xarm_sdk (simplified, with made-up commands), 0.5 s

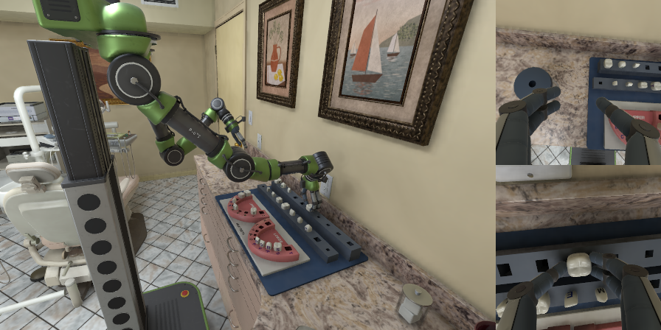R 713 -197 79, 9 -7 -99, 0 -100 7, 31, tips 0 -24 146, 12 24 147, -12 24 147. L 549 220 267, 50 0 -87, -2 -100 -1, 52, tips 0 35 145, 12 -34 147, -12 -34 147. Base. Camera 108 -921 634, 35 86 -37, 93 -38 1
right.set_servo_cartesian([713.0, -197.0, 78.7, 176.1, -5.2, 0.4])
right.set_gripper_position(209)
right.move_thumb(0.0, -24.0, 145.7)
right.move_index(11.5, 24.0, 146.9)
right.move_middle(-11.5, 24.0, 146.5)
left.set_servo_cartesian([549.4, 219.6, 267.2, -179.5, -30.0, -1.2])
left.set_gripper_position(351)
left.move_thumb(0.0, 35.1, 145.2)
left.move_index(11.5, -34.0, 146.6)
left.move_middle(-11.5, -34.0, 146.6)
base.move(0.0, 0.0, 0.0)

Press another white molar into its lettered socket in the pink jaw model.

right.set_servo_cartesian([711.7, -196.2, 96.5, 176.1, -5.1, 0.1])
right.set_gripper_position(86)
right.move_thumb(0.0, -4.9, 138.1)
right.move_index(11.5, 7.7, 141.7)
right.move_middle(-11.5, 9.0, 141.8)
left.set_servo_cartesian([549.7, 219.5, 266.9, -179.5, -30.0, -1.2])
left.set_gripper_position(352)
left.move_thumb(0.0, 36.1, 145.3)
left.move_index(11.5, -34.3, 146.0)
left.move_middle(-11.5, -34.3, 146.0)
